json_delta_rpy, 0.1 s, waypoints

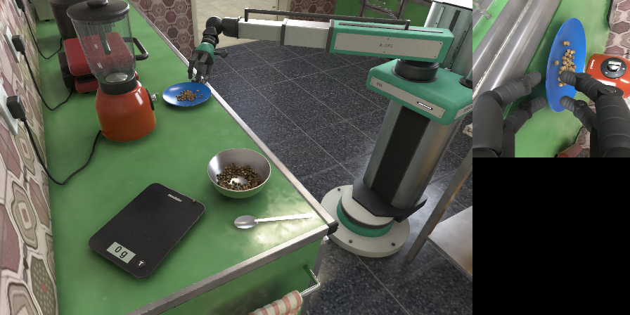R 736 -456 30, 66 52 -54, 42 34 84, 22, tips 19 -19 147, 18 19 147, -18 19 146, -18 -15 145. Camera 1241 569 598, -42 -63 -65, -83 56 0

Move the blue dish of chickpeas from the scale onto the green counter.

{"arm": {"position": {"x": -10.8, "y": -13.0, "z": -0.2}, "rotation": {"roll": 0.0, "pitch": 0.6, "yaw": -0.1}, "grip": 0.18, "thumb": {"thumb_x": 0.0, "thumb_y": -0.2, "thumb_z": -0.3}, "index": {"index_x": 0.0, "index_y": 0.0, "index_z": -0.4}, "middle": {"middle_x": 0.0, "middle_y": 0.0, "middle_z": 0.1}, "ring": {"ring_x": 0.0, "ring_y": -13.3, "ring_z": 3.0}}}
